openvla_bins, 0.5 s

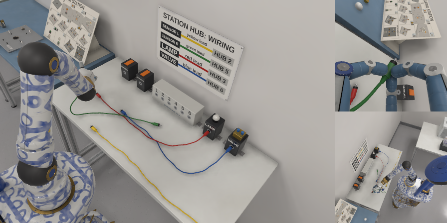R -387 -184 1237, -31 -43 85, 80 -60 -2, 8, tips 0 -15 132, 7 5 131, -11 7 133. Base. Camera 970, 6 -68 -73

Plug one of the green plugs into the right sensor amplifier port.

187 146 160 131 174 181 0 128 127 129 128 128 128 127 128 128 128 128 128
